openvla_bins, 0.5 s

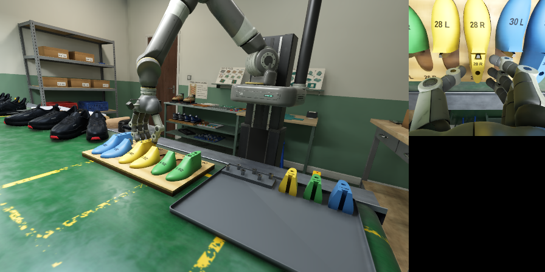R -236 3 807, -8 96 27, -83 -21 51, 48, tips 0 -36 176, 30 34 178, 0 35 178, -30 35 178. Base. Camera 317, 7 -96 -26

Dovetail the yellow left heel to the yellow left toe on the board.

203 124 95 128 128 128 81 128 128 128 128 128 128 128 128 128 128 128 128 128 128 128
